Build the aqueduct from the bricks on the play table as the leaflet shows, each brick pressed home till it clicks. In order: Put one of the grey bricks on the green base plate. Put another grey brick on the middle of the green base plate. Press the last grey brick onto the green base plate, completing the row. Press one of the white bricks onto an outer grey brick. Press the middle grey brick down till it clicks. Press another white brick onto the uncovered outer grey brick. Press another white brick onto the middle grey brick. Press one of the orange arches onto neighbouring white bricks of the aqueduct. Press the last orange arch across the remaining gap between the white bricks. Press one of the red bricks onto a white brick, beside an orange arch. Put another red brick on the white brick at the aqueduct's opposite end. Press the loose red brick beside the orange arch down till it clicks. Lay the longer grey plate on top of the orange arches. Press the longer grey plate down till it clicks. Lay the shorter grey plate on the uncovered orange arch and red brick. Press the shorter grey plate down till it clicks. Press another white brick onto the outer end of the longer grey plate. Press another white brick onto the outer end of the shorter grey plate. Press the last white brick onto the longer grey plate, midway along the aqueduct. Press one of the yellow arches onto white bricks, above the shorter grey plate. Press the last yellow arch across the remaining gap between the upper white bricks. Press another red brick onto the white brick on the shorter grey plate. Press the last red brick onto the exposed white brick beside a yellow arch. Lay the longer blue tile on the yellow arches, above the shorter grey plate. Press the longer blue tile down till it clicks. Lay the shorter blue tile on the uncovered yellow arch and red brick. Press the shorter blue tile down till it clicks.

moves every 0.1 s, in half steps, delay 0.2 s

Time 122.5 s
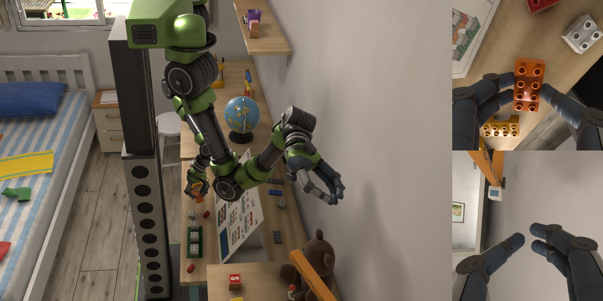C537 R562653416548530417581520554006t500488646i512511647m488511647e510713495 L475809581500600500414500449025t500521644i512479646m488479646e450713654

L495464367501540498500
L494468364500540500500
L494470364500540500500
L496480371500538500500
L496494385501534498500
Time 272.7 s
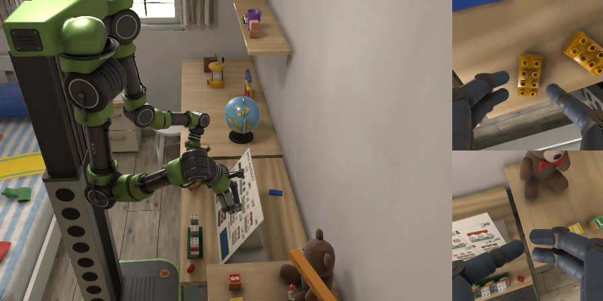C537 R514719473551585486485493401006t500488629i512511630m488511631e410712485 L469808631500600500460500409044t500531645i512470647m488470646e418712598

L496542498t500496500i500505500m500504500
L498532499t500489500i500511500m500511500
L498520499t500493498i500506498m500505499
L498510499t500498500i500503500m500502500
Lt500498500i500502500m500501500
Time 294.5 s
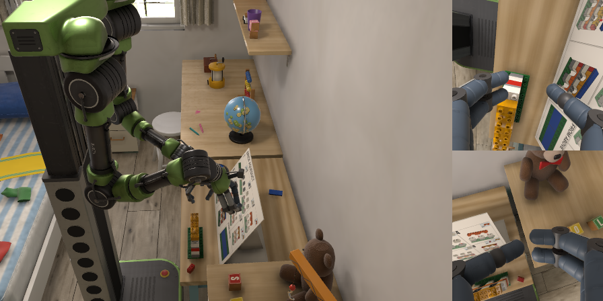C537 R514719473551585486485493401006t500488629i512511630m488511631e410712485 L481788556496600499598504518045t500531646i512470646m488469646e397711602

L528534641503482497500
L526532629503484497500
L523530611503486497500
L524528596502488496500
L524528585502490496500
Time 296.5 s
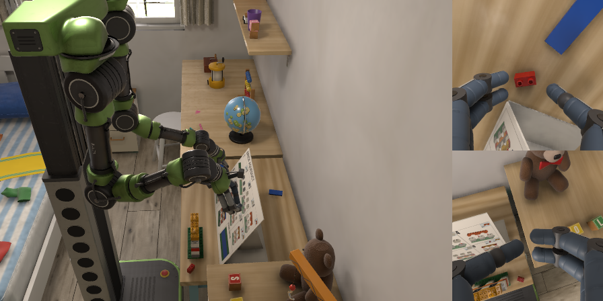C537 R514719473551585486485493401009t500486631i512512632m488512633e410712484 L496809612500600500591500541045t500531646i512470646m488469646e405712591

Rt500454504i500546504m500547504
hold
Rt500488497i500514497m500513497
hold
Rt500498499
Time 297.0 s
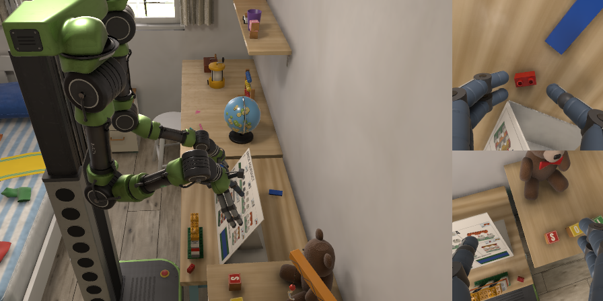C537 R514719473551585486485493401122t500430647i512568648m488569648e410712485 L496808612500600500591500541045t500531646i512470646m488469646e405712591

Rt500508500i500492500m500491500 L498508499
Rt500512500i500488500m500488500 L495526498
Rt500511500i500489500m500489500 L493540497501498498500
Rt500510499i500490499m500490499 L493546497
Rt500510499i500490499m500489499 L496538498
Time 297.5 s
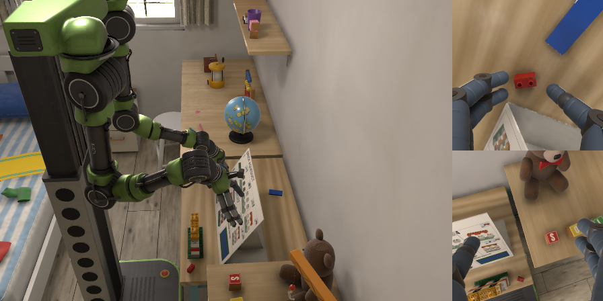C537 R514719473551585486485493401116t500432646i512566647m488566647e410712484 L496810612500600500591500541045t500531646i512470646m488469646e405712591

Rt500510500i500489500m500489500 L498526499500500500500
Rt500512500i500488500m500488500 L498514499
Rt500512500i500488500m500487500
Rt500511500i500488500m500488500 L498502499
Rt500512500i500488500m500488500
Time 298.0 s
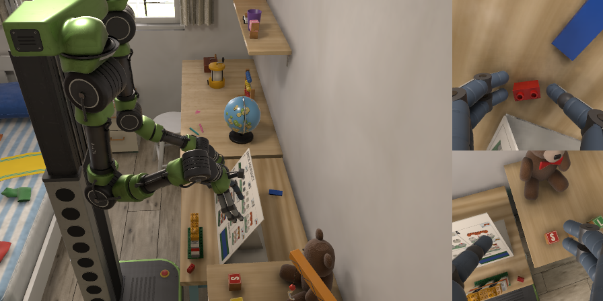C537 R514719473551585486485493401080t500450646i512548647m488548647e410712485 L495817612500600500591500541045t500531646i512470646m488469646e409712592

Rt500512500i500488500m500489500 Lt500491500i500508500m500508500
Rt500502500i500498500m500498500 Lt500488500i500512500m500512500
Rt500507498i500494499m500494499 Lt500488500i500512500m500512500
Rt500502500i500499500m500499500 Lt500497499i500502500m500502500
Rt500508499i500494499m500494499 Lt500494497i500503498m500504498
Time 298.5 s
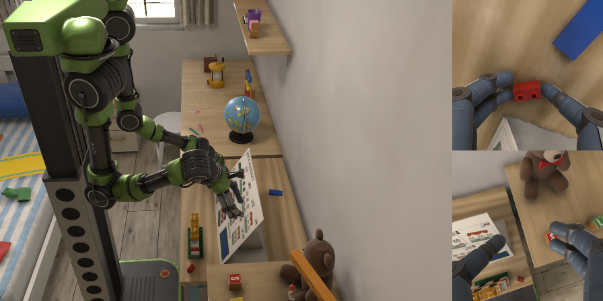C537 R514719473551585486485493401053t500464646i512534647m488534647e410712485 L495818612500600500591500541028t500523646i512477647m488477647e409712592

Rt500501500i500498500m500499500 Lt500488495i500506497m500509496
Rt500504500i500496500m500496500 Lt500486495i500509497m500512496
Rt500499501i500500501m500500501 Lt500489496m500513496
Lt500490497m500516496
Ri500501500 Li500503500m500517495
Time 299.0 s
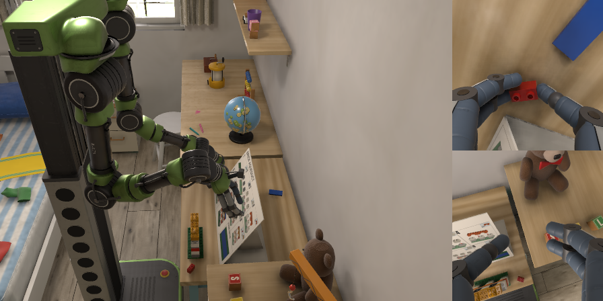C537 R514719473551585486485493401042t500470645i512529646m488529646e410712485 L495818612500600500591500541019t500518644i512486644m488476646e409712592

Rt500499500
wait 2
L497492501
L498484499
L498468499500498500500
L497454492500496500500t500490497m500518495
L492448473500482500500
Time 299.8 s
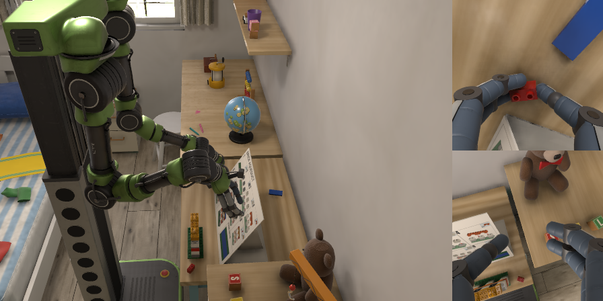C537 R514719473551585486485493401045t500468646i512530646m488530647e410712485 L495817612500600500591500541017t500517644i512490643m488476647e409712591

L487448451499466502500
L482456437499454502500
L483464434500450500500
L484472432500450500500
L489476432498452499500
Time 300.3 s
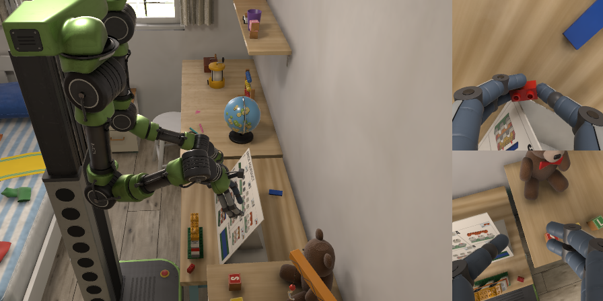C537 R514719473551585486485493401045t500468646i512530646m488530647e410712485 L493807606499600500584501554017t500518644i512490643m488476647e402712591

L488478427498450499500
L491478422498448499500
L492478409498440499500
L495478393497432501500
L500480376497424501500
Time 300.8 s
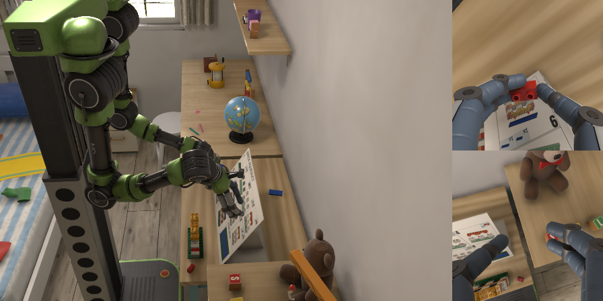C537 R514719473551585486485493401045t500468646i512530646m488530647e410712484 L491802591500600499560501580017t500518644i512490643m488476647e403712594

L504482362497420501500
L509484355497418501500
L510486354497416503500
L509486355495416502500
L504484356496416500500
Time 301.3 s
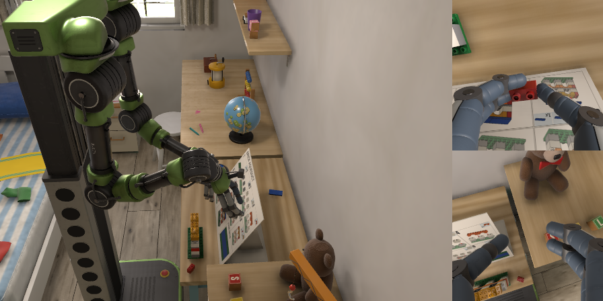C537 R514719473551585486485493401045t500468646i512530646m488530647e410712484 L491799566501600498512501599017t500518644i512490643m488476647e417712588

L502480357496416500500t500490497m500519494
L501474354496414500500
L497466352496410500500
L488460353496406500500
L464460358496404498500
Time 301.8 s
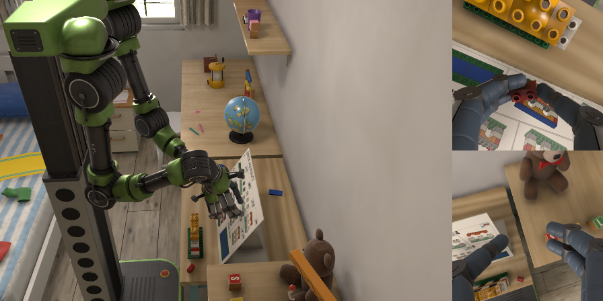C537 R514720473551585486485493401045t500468646i512530646m488530647e410712485 L493795537504600498455504589018t500518645i512490643m488476647e436707572

L442464369496406498500
L420478393496416498500t500491497m500517494
L415496419496428500500
L427516453496450500500
L447530477496468500500
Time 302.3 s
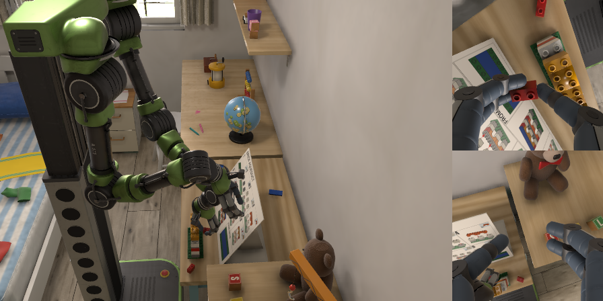C537 R514720473551585486485493401045t500468646i512530646m488530647e410712485 L486788509507600500410506544018t500518645i512490643m488476647e441701560

L471526492497484501500
hold
hold
hold
hold
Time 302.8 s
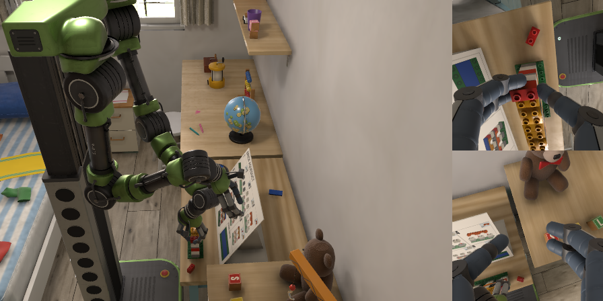C537 R514719473551585486485493401045t500468646i512530646m488530647e410712485 L475792502507600501403507521018t500518645i512490643m488476647e438702559

hold
L499504506
L500508511499500502500
L501508512501500503500
L500506509
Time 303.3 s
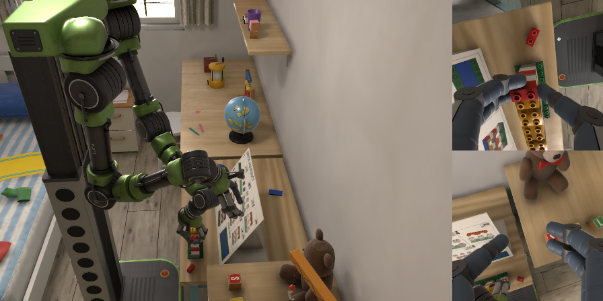C537 R514719473551585486485493401045t500468646i512530646m488530647e410712485 L475793503507600501402506521018t500518645i512490643m488476647e438702560

L500506504
L498508504
L497508501
L497506501
hold
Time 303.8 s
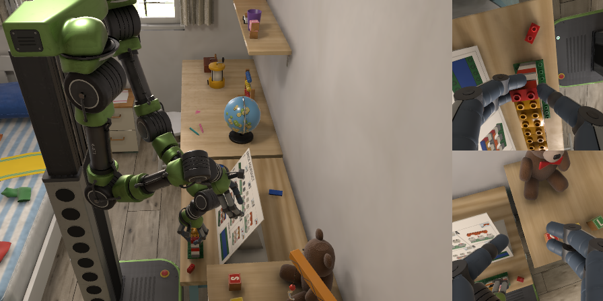C537 R514720473551585486485493401045t500468646i512530646m488530647e410712485 L476794504505600501402505521018t500518645i512490643m488476647e439702559

hold
hold
L497506503m500518494
L497510503
hold
L497506503
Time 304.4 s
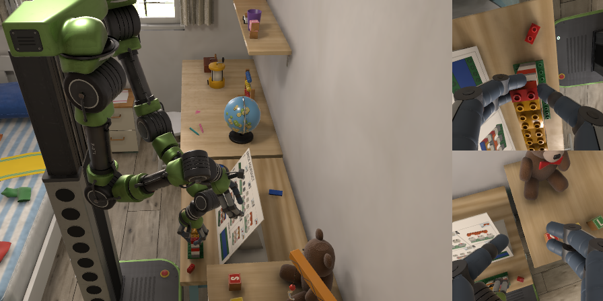C537 R514720473551585486485493401045t500468646i512530646m488530647e410712485 L476795504506600501402505521018t500518645i512490643m488477646e439702559

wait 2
L497502501t500495499m500510498
L499500502t500501500m500501500
Lt500502500i500498500m500499500
Lt500503500i500497500m500497500
L497500501t500503500i500495500m500496500
Lt500508500i500487502m500492500
